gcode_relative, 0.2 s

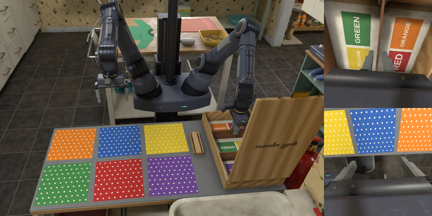R 399 -319 218, 0 0 -100, 4 -100 0, 110. L 486 246 60, 0 0 -100, -100 0 0, 22. Base. Camera 1396 -219 946, -78 9 -62, 11 99 2

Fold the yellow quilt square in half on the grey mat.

T1 G91 G1 X3.4 Y11.6 Z-8.0 A0.0 B0.1 C5.9 S99.0
T2 G91 G1 X-0.5 Y-2.4 Z23.1 A0.0 B0.0 C0.0 S27.7
